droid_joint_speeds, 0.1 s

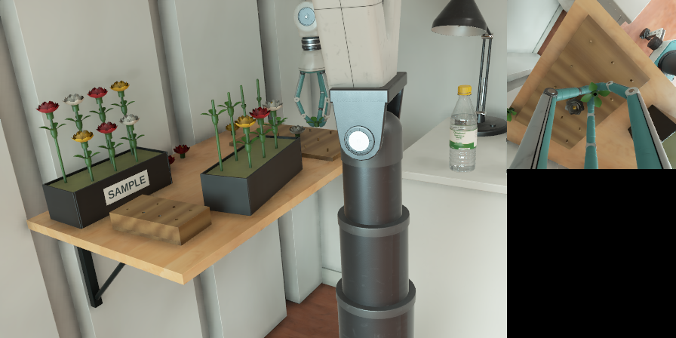R joints 73 99 -101 100 -93 62 92, 300 -551 66, 0 0 -100, 1 100 0, 7, tips 0 -5 199, 11 4 200, -12 5 200. Torso joints 508. Base. Camera -235 845 498, 45 -82 -35, -89 -44 -10

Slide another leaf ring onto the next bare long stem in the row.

[0.08, 0.05, 0.34, 0.35, -0.01, 0.46, -0.46, 1.00, 0.000, 0.000, 0.000, 0.000, 0.000, 0.000, 0.000, 0.000, 0.000, 0.000, 0.000, 0.000, 0.00]
